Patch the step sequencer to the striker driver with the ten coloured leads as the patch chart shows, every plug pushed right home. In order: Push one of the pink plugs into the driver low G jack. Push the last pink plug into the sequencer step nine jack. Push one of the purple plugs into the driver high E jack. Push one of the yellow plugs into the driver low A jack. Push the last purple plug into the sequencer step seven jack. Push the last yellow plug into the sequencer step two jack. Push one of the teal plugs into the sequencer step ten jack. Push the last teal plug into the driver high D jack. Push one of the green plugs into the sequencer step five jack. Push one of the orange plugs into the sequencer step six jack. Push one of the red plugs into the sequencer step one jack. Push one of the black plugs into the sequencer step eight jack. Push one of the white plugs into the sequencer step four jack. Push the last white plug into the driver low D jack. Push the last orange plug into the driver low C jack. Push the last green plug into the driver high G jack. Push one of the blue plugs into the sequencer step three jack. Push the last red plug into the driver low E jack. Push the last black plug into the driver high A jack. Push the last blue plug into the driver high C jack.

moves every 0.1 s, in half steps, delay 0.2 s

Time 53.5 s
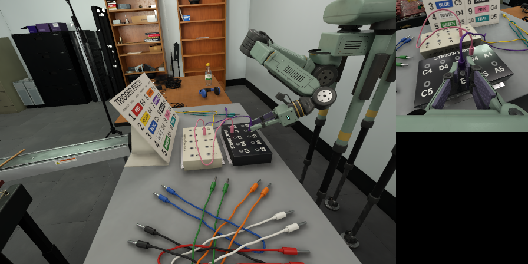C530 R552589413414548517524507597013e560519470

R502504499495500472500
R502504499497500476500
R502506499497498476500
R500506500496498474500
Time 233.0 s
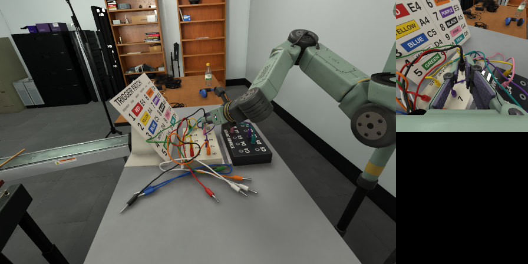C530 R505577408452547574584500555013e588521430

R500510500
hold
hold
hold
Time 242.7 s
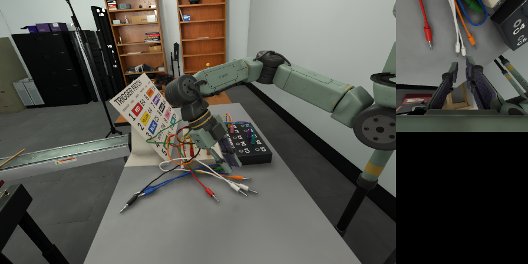C530 R518591354550586486567473569017e558537419

R500518500
R500508500
hold
hold
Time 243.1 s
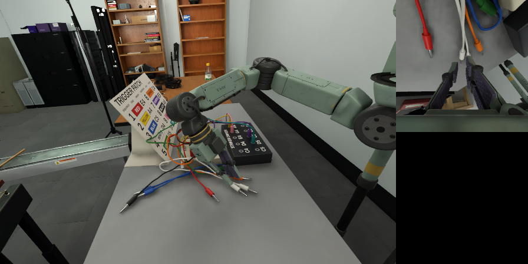C530 R518597354550585484567473570017e558539420

hold
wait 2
R503506501507502506500
R504510500512504513500
R507512501515504516500
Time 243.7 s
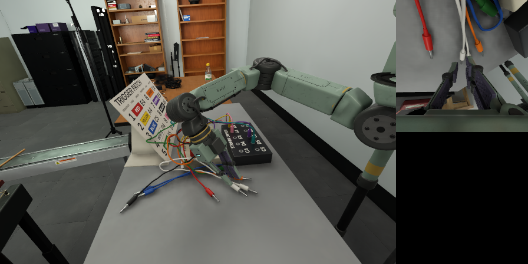C530 R518597354550585485567473569017e558539420

R505512502512504514500
R504518505508502510500
R502524506
R502522506
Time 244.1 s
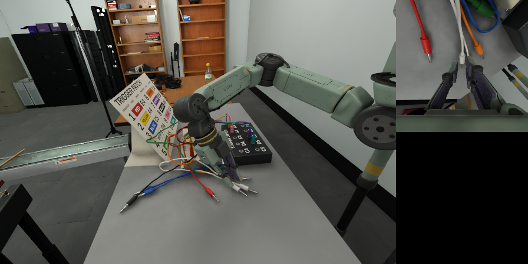C530 R519600354541591492571474565017e560535421

R502516506
R502512504
R501508502
hold
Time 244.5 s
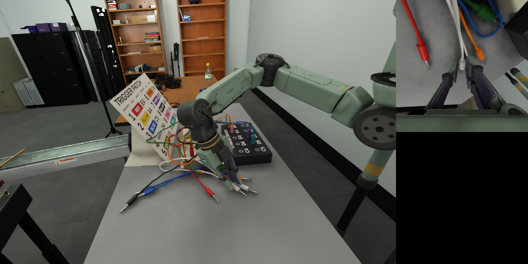C530 R520604356540591493572474565017e561537421

hold
R500500500500500500483
hold
hold
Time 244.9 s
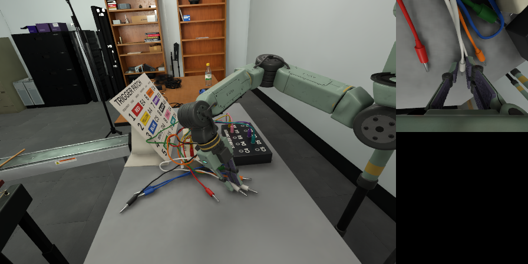C530 R520605356540591493572474565017e561537421

hold
hold
hold
hold
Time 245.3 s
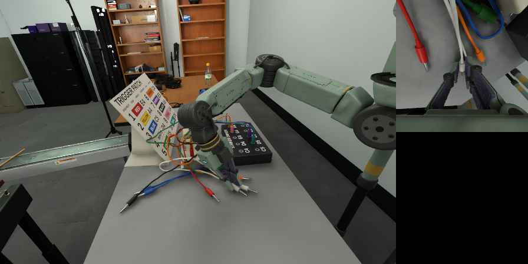C530 R520605356540591493572474565013e560537421

hold
hold
R500484500
R500466500
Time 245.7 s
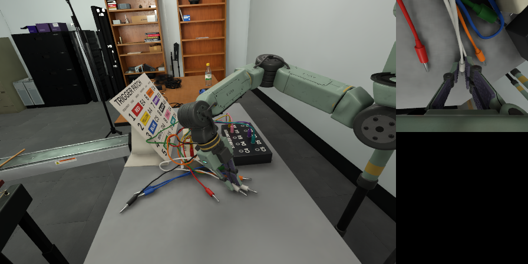C530 R520605356540591493572474565013e560537421

R499442503500496504500
R500430504500490511500
R500430506497482519500
R500440506497476525500
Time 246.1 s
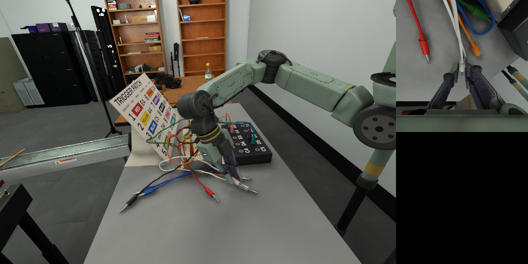C530 R520594356537593494570477567013e563531421

R500448511496474527500
R497452514497472529500
R494456517497472529500e542496524
R492458523497474529500
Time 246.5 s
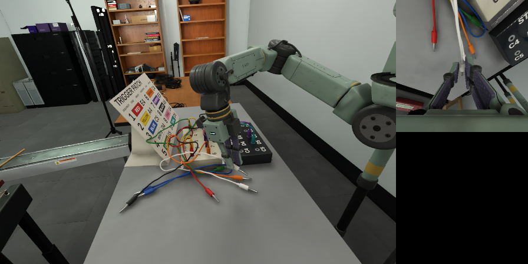C530 R520583358519598497560491579013e571525424

R490458528496474527500
R488458533497472529500
R485460536497472529500
R482462542495472530500
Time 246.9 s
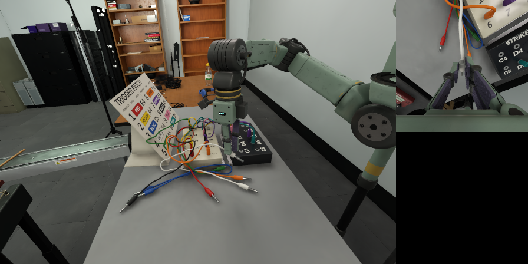C530 R518575363501600497547502588013e578526428

R480464547495474530500
R477466550497474529500
R475468555497474529500
R472472559497474529500
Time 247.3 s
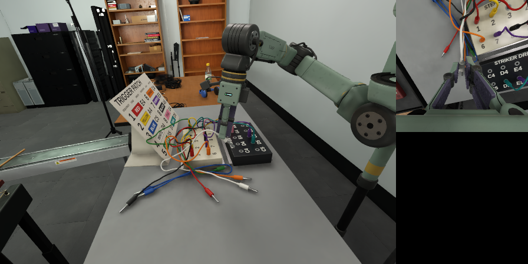C530 R514567372480598493527513596013e590531434

R470476564497472529500
R469478567497472529500
R467482567495474530500
R466488570496474532500
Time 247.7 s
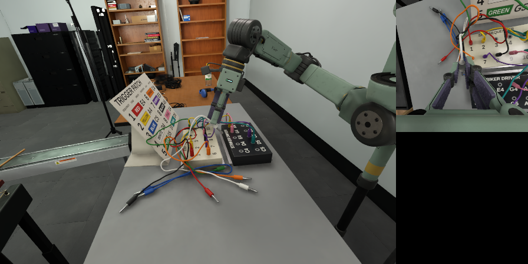C530 R509561384463592485504518598013e599541439

R466492570498474531500
R467496567498474531500
R467502567498474531500
R466506566498472531500
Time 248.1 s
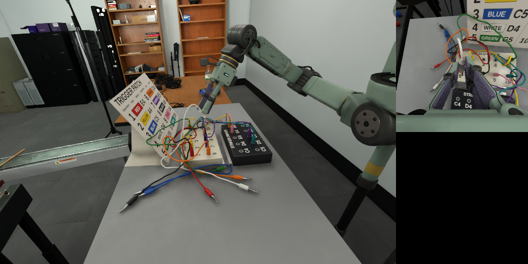C530 R502559400447580473479518596013e607558441

R470512560497472529500
R471516557497474529500
R475522551495474530500
R476528547496472532500
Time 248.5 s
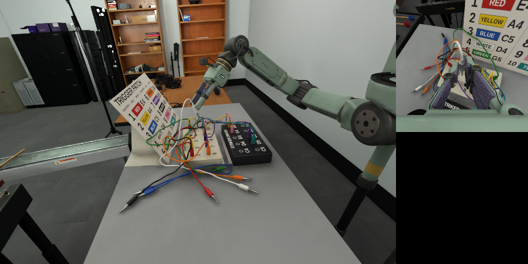C530 R496560412438569461459514590013e608569440

R480536541498474531500
R482544535497476529500
R486556529498480522500
R489562520499488513500
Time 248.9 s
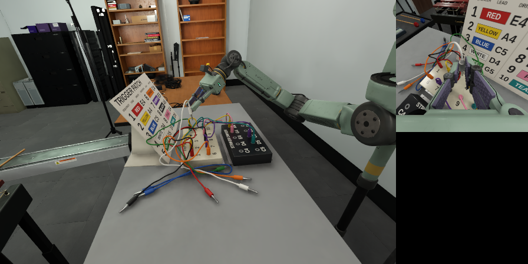C530 R492567421434553448441505581013e606583437

R493554509500494506500
R499538503
R501520502
R500510500
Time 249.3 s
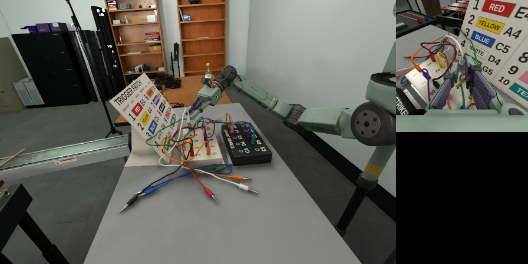C530 R490578425433547442434500575013e604593433

hold
hold
hold
hold
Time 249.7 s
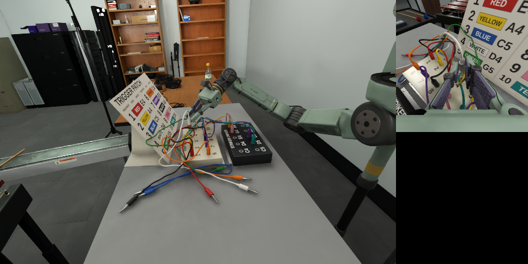C530 R490580425434547442434500575013e605594433

hold
R501512502497502499500
R501524502496502500500
R501532502
R498530501
R500528500
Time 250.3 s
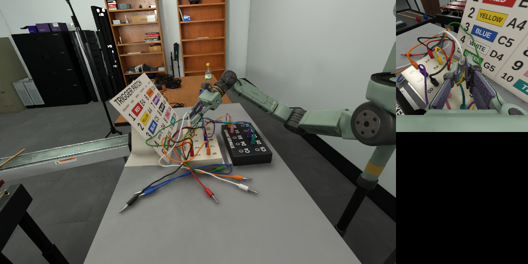C530 R490583425433546442435501576013e605596432

R500528500501500497500
R501524502509500490500
R498516501516500481500
R498508501524500473500
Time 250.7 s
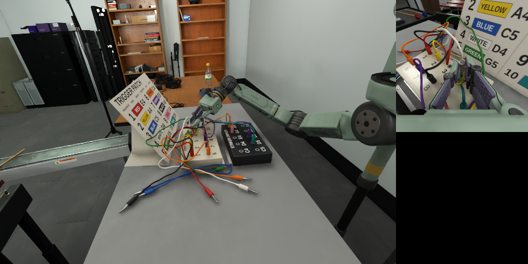C530 R490588425434547442435502576013e606599431

R497510499527500470500
R497510499527500470500
R499510498526500472500
R499516498518500482500
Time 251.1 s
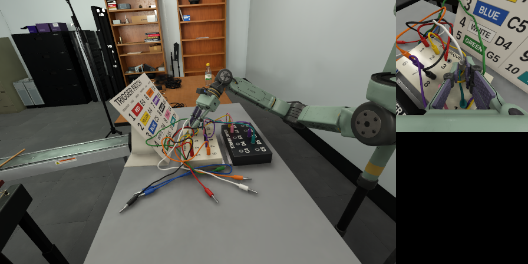C530 R490589425443566450435502576013e604590435

R499524498
R497532499502500495500
R497536499
R497532499
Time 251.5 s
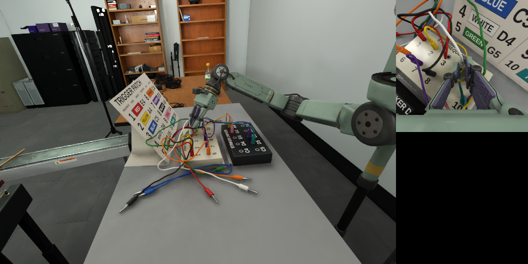C530 R490590425449575457435500576013e601582437

R499532498
R497532499
hold
hold
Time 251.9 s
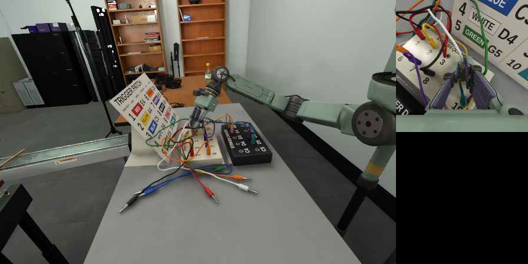C530 R490591425449574457435500576013e602584436

hold
R497526497
R497530497
R497536497
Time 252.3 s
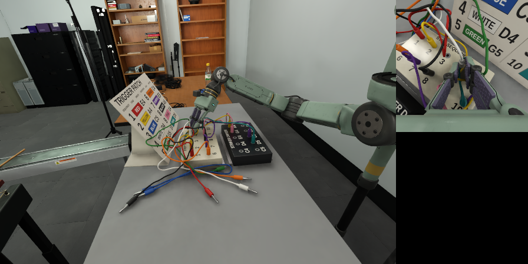C530 R490592425449574456435500576013e602584436

R497538499
hold
hold
hold
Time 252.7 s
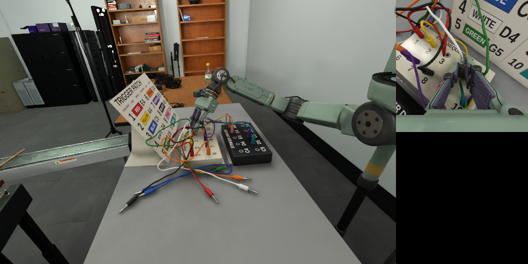C530 R490593425449574456435500576013e602585436

R499516498500500496500
R499502498500500500510
R499500498500500500508
hold
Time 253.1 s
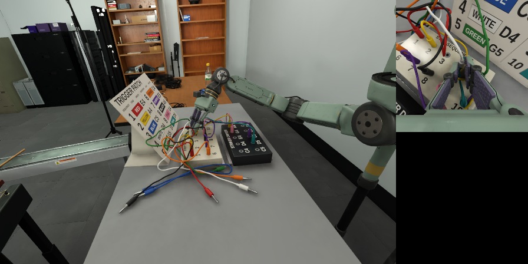C530 R490593425448574456435500576013e602585436

R500500500
R498500501498500501500
R498496501492500507500
R498492501485498517500
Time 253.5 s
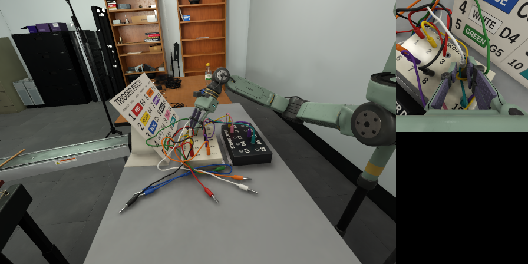C530 R490592425448574456435500576021e603585436

R498488501482498520500
R498488501482498520500
R497492499488498513500
hold
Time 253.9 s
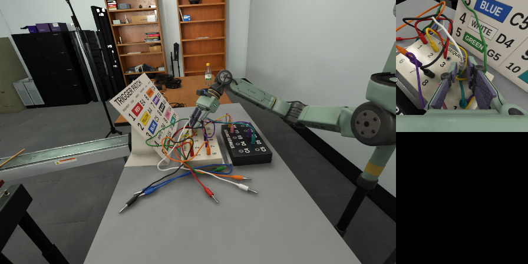C530 R490590425440561448435500576021e605592434

hold
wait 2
R499502498510500487497
R499504498521500477500
R497502497527500472500e470440516
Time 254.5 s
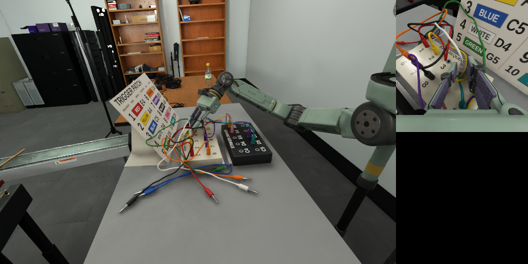C530 R490590425439559447434500575021e605593433

R497504499524500473500
R499502498517500482500
hold
hold
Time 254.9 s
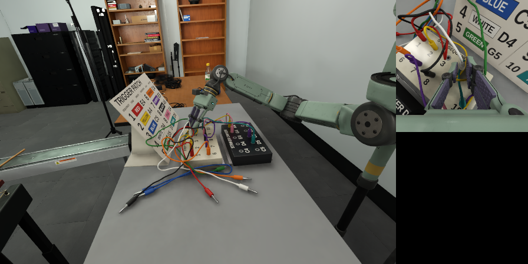C530 R489590425453578458434500575018e599580437

hold
R500500500500500500482
hold
hold
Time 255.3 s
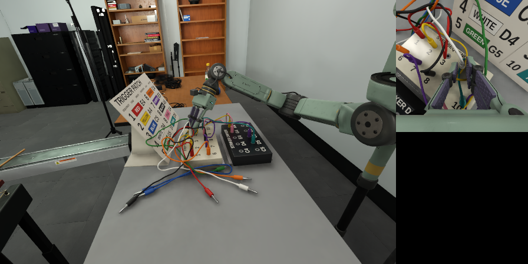C530 R489590425454579460434500575018e599580437

hold
hold
hold
hold
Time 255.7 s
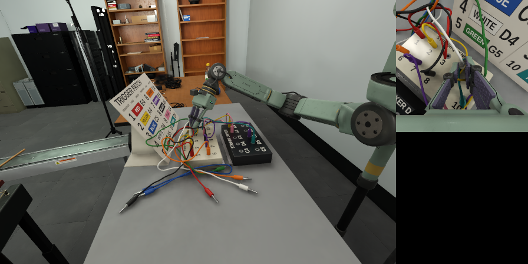C530 R489590425454579460434500575013e599580437

hold
R500506500
R500512500
R500520500
R498528501
R498536501
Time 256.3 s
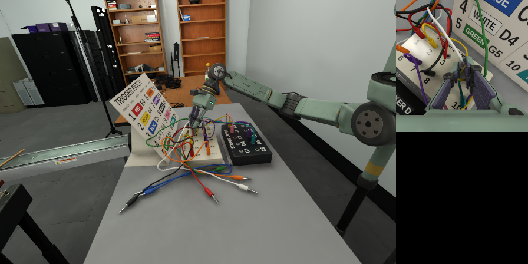C530 R489590425453578459434499575013e599581437

R497540499
R497538499
hold
hold
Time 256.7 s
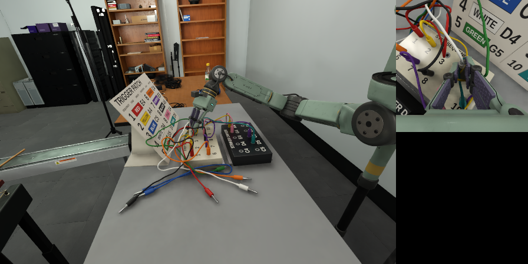C530 R489592425452577459434499575014e600583437

hold
hold
R499510498501500497500
R500494500500500500500
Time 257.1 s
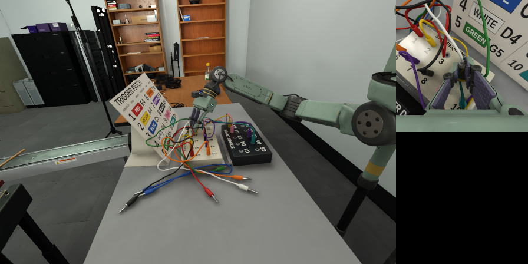C530 R489593425452577459434499575013e600583437

R500478500
R500462500
R502446499
R499442498
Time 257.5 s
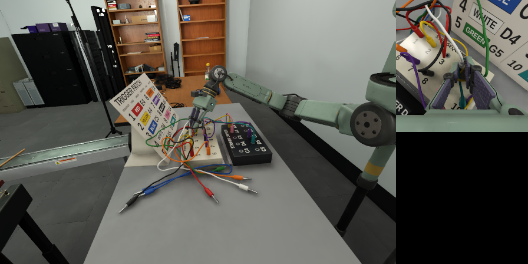C530 R489591425453578459434500575013e600582437

R493452492498498501500
R484460487
R487476490500498500500
hold
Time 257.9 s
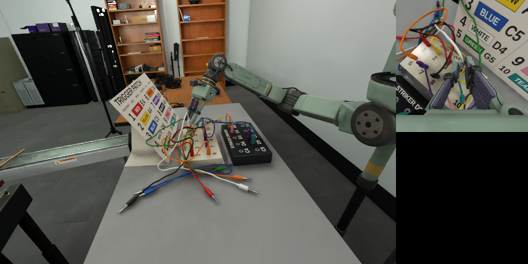C530 R488580424452577458434499575013e598576438

hold
R500500500
hold
hold
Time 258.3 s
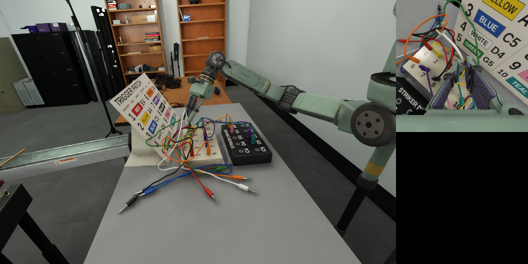C530 R487578423452577458433499575013e595573438

hold
R509512507
R518524512
R515530511
R506528504
R500518500
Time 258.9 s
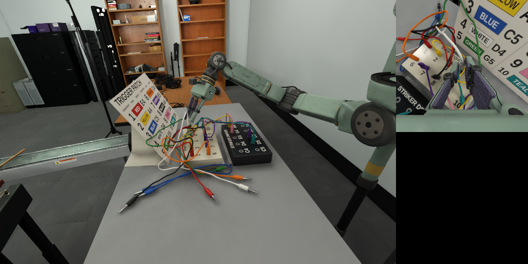C530 R489580424452577458433499575013e597575438

R498508501
R490502508
R481500516
R473500524
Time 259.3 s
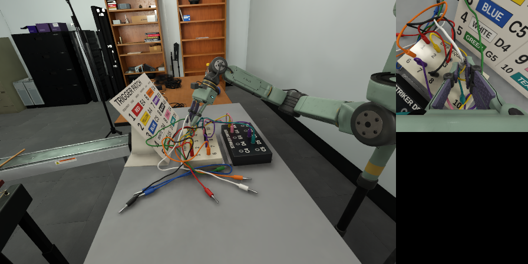C530 R489584425452577458433499575013e598577438

R470500527
R477500518
R489500509
R507498495
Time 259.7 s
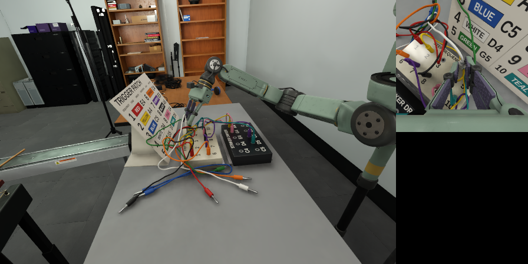C530 R485584429453577458433500574013e594575437

R521498483
R529498475
R529498475
R517498484
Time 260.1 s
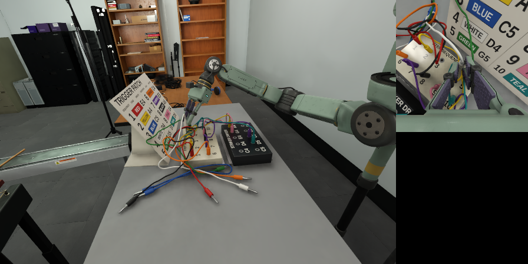C530 R486584427452577458434499575013e597576438

hold
hold
hold
hold
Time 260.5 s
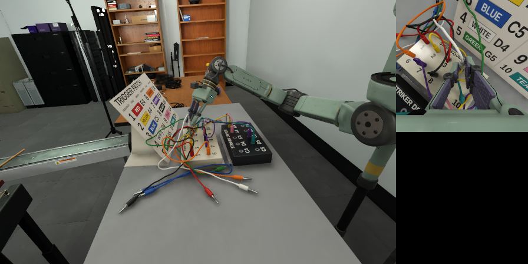C530 R489584425452577458433499575013e598577438

R509502501
R517502504
R523502510
R523500514
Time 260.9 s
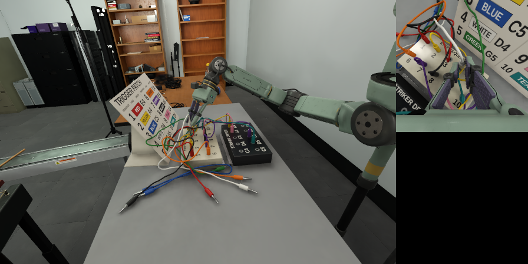C530 R490584425452577458433499575013e599577438

R525500518
R525500520
R524500523
R519500520
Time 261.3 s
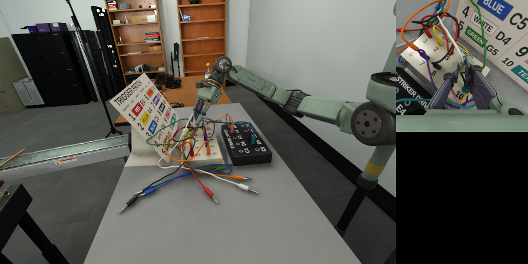C530 R495584428452577458433499575013e603578438

R512500513
R502500506
R487500490
R472500479
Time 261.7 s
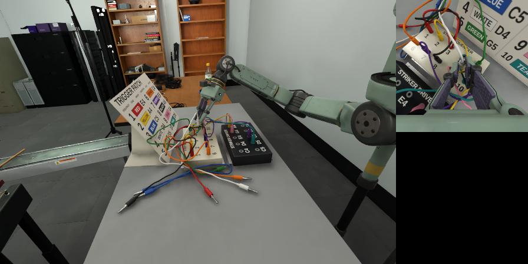C530 R498584430452577458433499574013e606579438

R465502471
R465500473
R471498482
R479498491
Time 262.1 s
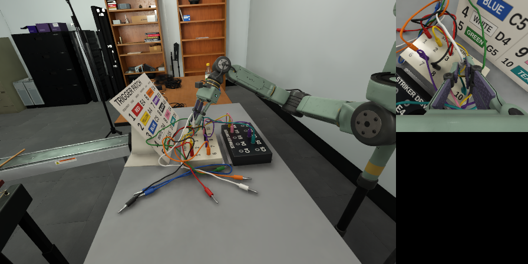C530 R492584426452577458433499574013e601577438

hold
R497500499
hold
hold
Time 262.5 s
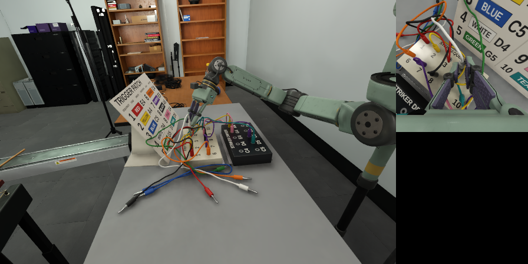C530 R489584425452577458433499575013e599577438

hold
R502500510
R503502518
R507502527
R509500527
R508500525
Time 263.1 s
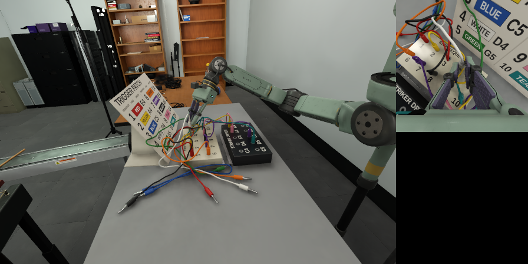C530 R490584426452577458433499575013e599577438

R504500516
R498500496
R492500475
R490498465
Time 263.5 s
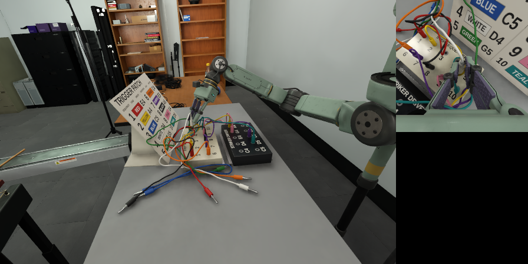C530 R491584431452577458433499575013e600576438

R492498469
R495498483
hold
hold
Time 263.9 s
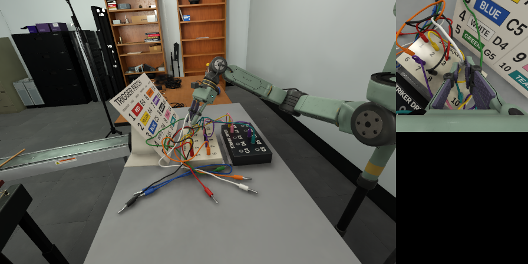C530 R489584426452577459434499575013e599576438

hold
hold
R509500501
R517502504
R523500510
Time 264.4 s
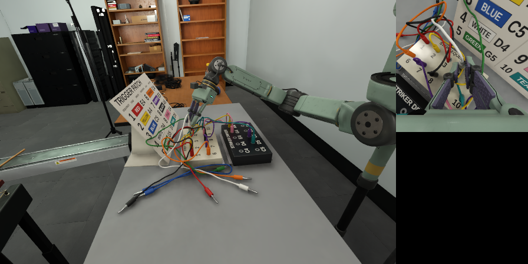C530 R489584425452577458433499575013e599577438

R523500514
R525500520
R526500522
R525498524
